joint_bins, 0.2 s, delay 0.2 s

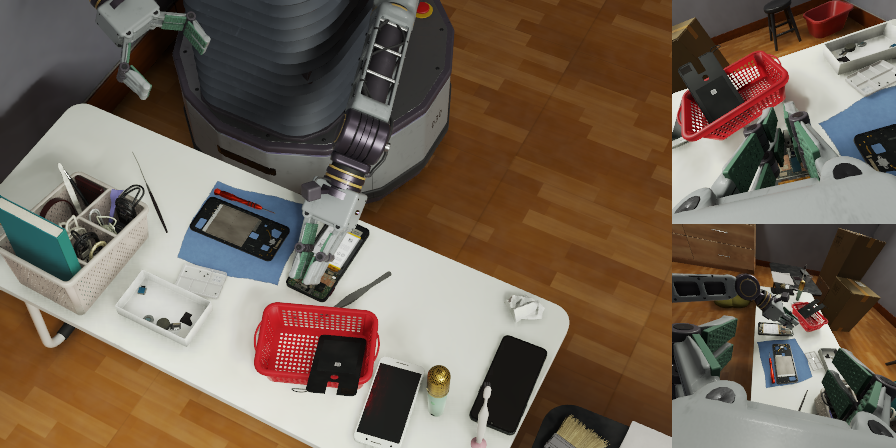R joints 11 20 -29 115 -117 63 -37, 491 54 263, 21 86 -47, 96 -26 -6, 112. L joints -5 -5 16 97 18 -40 153, 610 345 52, 81 0 -59, 0 -100 0, 12. Torso joints 96. Camera 1414 900 1558, -49 -30 -82, -48 87 -3

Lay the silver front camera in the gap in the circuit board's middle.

128 128 128 128 128 128 128 255 128 128 128 126 129 129 127 19 128
